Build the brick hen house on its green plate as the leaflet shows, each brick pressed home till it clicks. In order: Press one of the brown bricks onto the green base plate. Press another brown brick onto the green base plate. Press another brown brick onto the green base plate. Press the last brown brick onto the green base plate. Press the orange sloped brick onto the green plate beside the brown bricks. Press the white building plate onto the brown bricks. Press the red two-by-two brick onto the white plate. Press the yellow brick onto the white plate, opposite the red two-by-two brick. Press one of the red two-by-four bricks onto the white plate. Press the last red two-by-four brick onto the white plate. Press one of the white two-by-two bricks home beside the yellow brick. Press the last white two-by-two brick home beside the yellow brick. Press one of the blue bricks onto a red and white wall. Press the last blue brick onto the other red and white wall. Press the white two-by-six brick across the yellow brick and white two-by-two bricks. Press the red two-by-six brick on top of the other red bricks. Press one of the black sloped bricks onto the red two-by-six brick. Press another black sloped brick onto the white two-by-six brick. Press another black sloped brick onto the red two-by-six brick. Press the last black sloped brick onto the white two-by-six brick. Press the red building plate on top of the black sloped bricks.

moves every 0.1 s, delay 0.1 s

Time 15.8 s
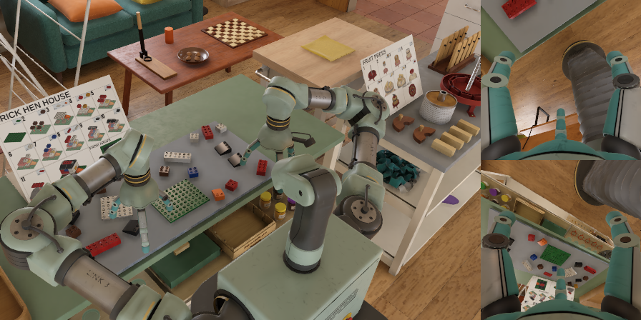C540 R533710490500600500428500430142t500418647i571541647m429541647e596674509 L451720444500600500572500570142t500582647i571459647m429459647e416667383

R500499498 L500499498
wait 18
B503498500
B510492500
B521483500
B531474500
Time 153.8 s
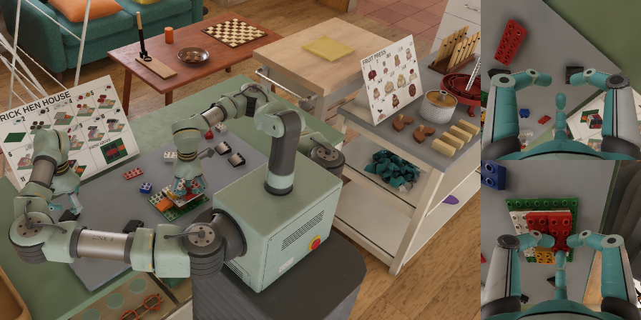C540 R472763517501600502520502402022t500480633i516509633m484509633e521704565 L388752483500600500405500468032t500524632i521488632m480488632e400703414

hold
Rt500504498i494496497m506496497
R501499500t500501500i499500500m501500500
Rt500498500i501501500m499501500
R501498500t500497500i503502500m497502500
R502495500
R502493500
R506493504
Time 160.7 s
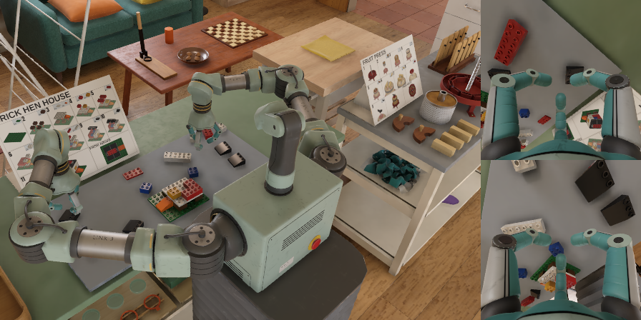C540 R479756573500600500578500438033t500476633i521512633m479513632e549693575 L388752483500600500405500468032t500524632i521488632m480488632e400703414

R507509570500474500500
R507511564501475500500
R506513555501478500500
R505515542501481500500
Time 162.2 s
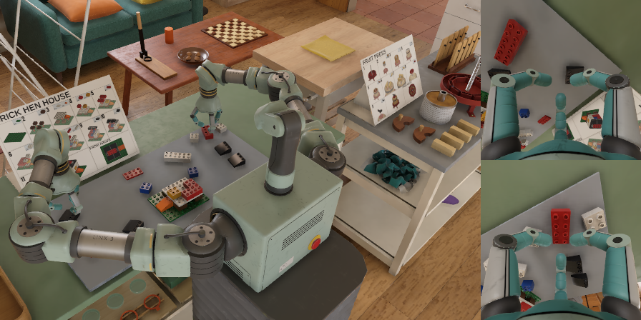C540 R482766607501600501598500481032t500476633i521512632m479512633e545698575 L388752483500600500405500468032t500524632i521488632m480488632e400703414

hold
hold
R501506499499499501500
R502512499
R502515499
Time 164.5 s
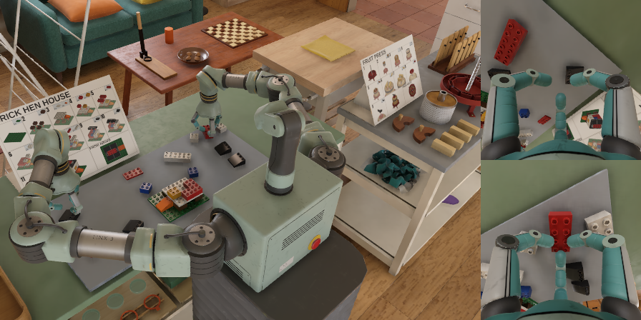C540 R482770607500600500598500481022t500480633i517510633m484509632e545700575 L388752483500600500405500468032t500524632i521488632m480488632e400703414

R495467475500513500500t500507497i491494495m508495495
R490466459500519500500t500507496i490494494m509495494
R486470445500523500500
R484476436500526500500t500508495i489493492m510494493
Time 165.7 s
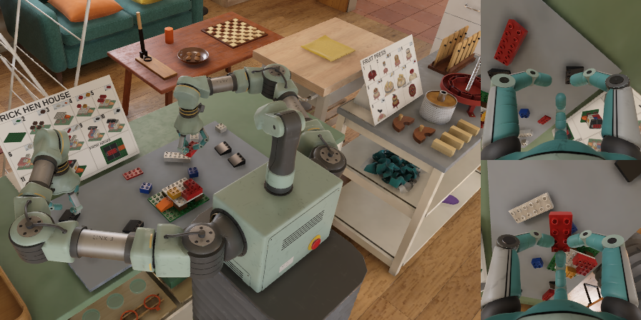C540 R468752554500600501558501418022t500480633i517510633m484509633e537691571 L388752483500600500405500468032t500524632i521488632m480488632e400703414

R486505444500524500500
R489508457500520500500
R493508468499516500500
R497508482499511500500
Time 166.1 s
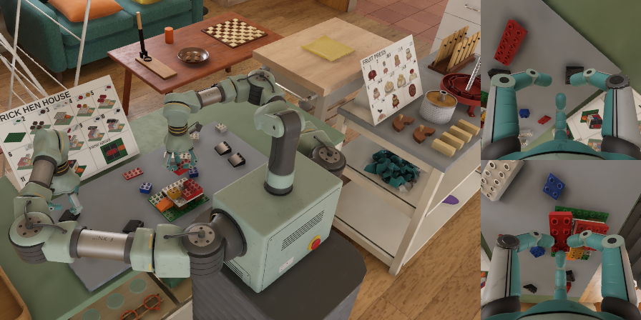C540 R462754533500600501532501405022t500480633i517510633m484509633e525694566 L388752483500600500405500468032t500524632i521488632m480488632e400703414

R500506490
hold
R501500499500501501500
hold
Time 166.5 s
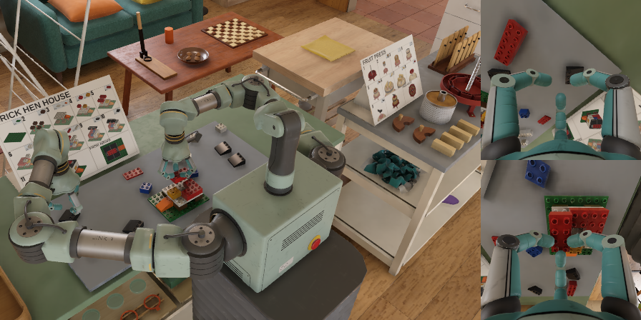C540 R461757528500600500522500403022t500480633i517510633m484509633e522697564 L388752483500600500405500468032t500524632i521488632m480488632e400703414

hold
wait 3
R502499501
hold
R502499501
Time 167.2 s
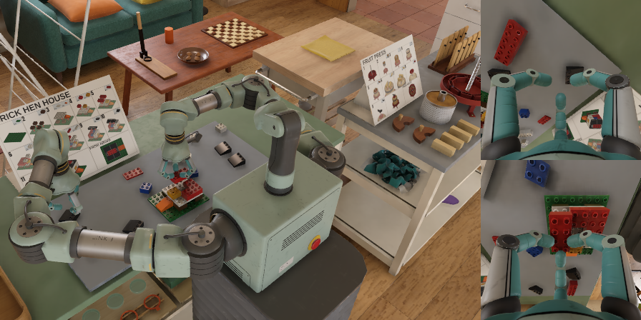C540 R461757528500600500522500402022t500480633i517510633m484509633e522697564 L388752483500600500405500468032t500524632i521488632m480488632e400703414

hold
hold
R501500501502500498500
R500502501503500496500
R500506501503500496500
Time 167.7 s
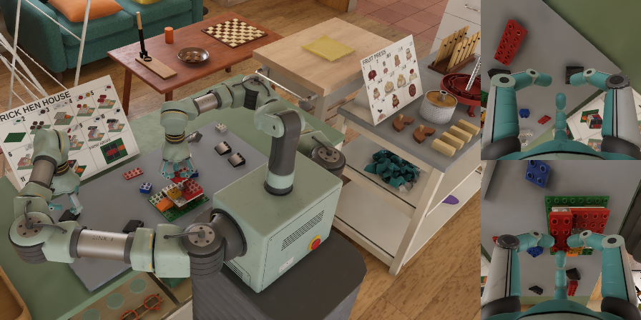C540 R461757529500600500522500402022t500480633i517510633m484509633e522697564 L388752483500600500405500468032t500524632i521488632m480488632e400703414

R500509500
R501510500
R502509500
R502507500
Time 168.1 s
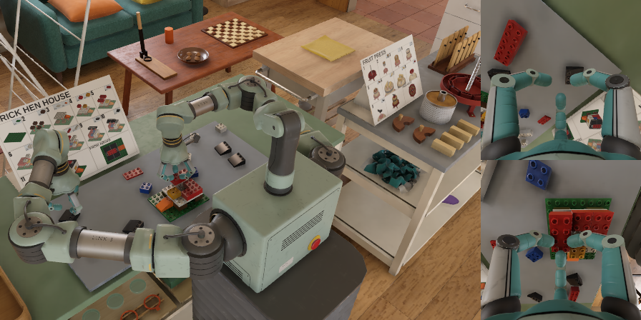C540 R461760529504600503522502402022t500480633i517510633m484509633e519697563 L388752483500600500405500468032t500524632i521488632m480488632e400703414

R502505499t500512493i485489488m514491490
hold
hold
R502499500
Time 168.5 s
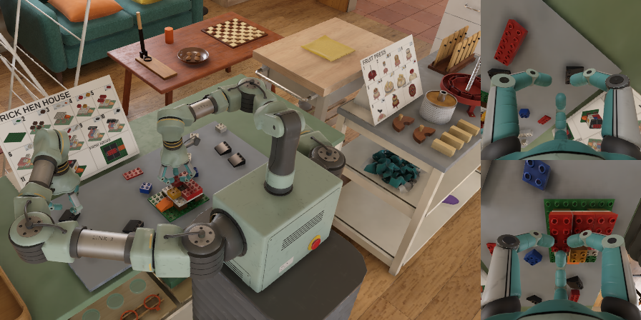C540 R461762529504600503522502402022t500480633i517509633m484509633e519699563 L388752483500600500405500468032t500524632i521488632m480488632e400703414

hold
hold
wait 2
R501499499501500500500
R501499498501500501500
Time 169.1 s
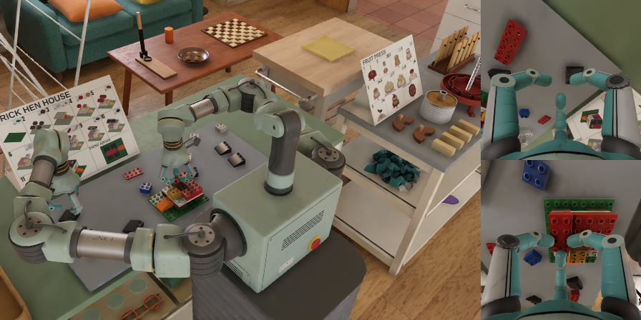C540 R461762529504600503522502402022t500480633i517509633m484509633e519699563 L388752483500600500405500468032t500524632i521488632m480488632e400703414

hold
R502499499501500501500
R502500500
R502501500
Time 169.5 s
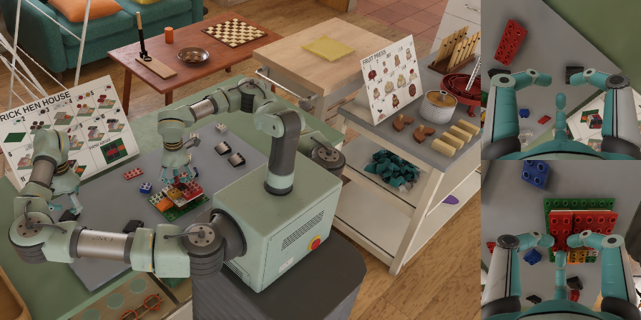C540 R461763528503600504522503402022t500480633i517509633m484509633e519699563 L388752483500600500405500468032t500524632i521488632m480488632e400703414

hold
R502501499
hold
hold
R501500500t500509494i488492491m510493493
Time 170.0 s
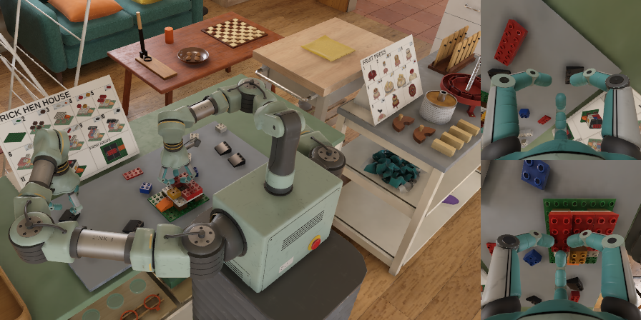C540 R461763528503600505522504402022t500480633i517509633m484509633e519699563 L388752483500600500405500468032t500524632i521488632m480488632e400703414

R501499500t500503498i496497497m504497498
Rt500499500i501500500m499500500
R502498500t500498500i502501500m498501500
R502495500t500497500i503502500m497502500
R503493500m497502500
R506493504t500499500i501501500
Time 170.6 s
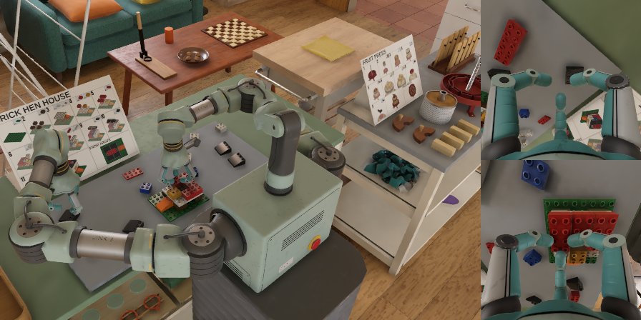C540 R461763528503600504522504402025t500478633i518510633m483509633e519699563 L388752483500600500405500468032t500524632i521488632m480488632e400703414

R510495507m499501500
R510497508t500501499
hold
hold
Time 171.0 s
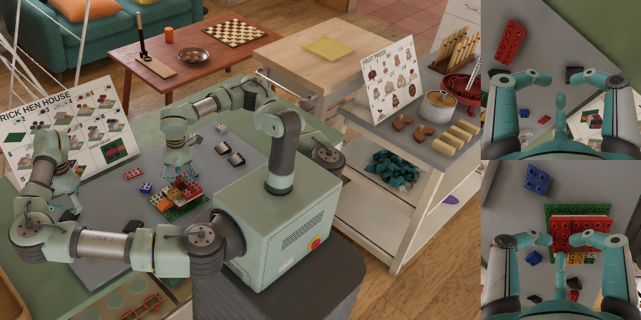C540 R464761531503600504522504402029t500477633i520511633m481511633e522698565 L388752483500600500405500468032t500524632i521488632m480488632e400703414

hold
hold
hold
Rt500504500i496498499m504498500
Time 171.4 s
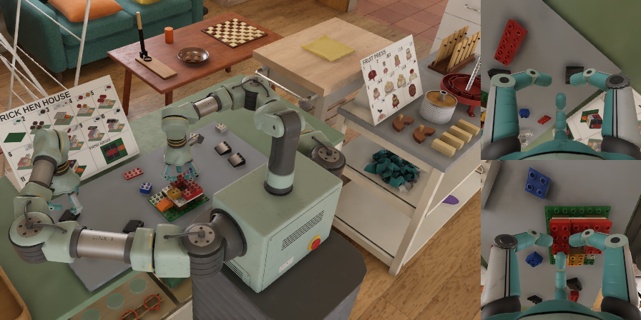C540 R464761531503600504522504402028t500478632i520511633m481511633e522698565 L388752483500600500405500468032t500524632i521488632m480488632e400703414

Rt500505500i495497499
Rm505498500
Rt500504500i496498500m505497500
Rt500504500i496498500m504497500
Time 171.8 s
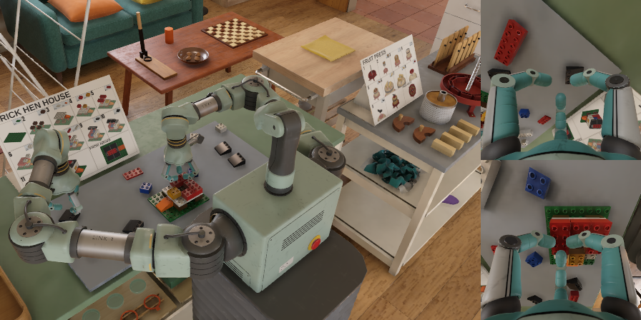C540 R464761531503600504522504402019t500482632i515508632m485509633e522698565 L388752483500600500405500468032t500524632i521488632m480488632e400703414

Ri496498500m504497500
Rt500504500i496498500m505497500
Rt500504500i496498500m505498500
Rt500504500i496498500m505497500
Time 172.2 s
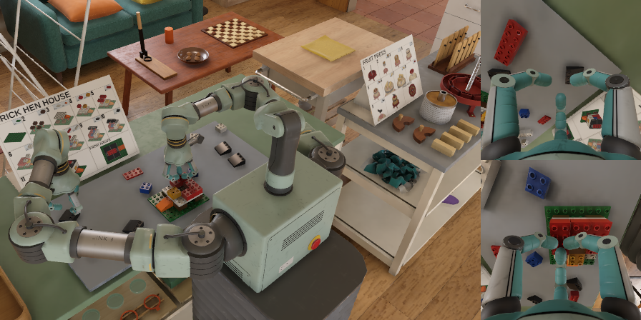C540 R464761531503600504522504402008t500487633i511506632m490505633e522698565 L388752483500600500405500468032t500524632i521488632m480488632e400703414

Rt500505500i496498500m505497499
Rt500505500i496498500
Rt500505500i496497500
Rt500501499i498499499
